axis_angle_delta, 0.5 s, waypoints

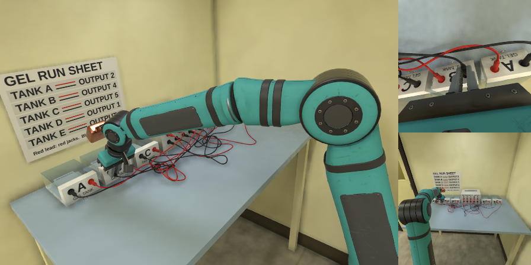R 899 12 54, 50 -10 -86, 21 98 0, 11. Camera 258 506 505, 46 -80 -40, -88 -47 -7

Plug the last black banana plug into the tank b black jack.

position: 1.8 -0.4 -0.1; rotation: 0.04 -0.98 -0.20 0.1; gripper: 0.0
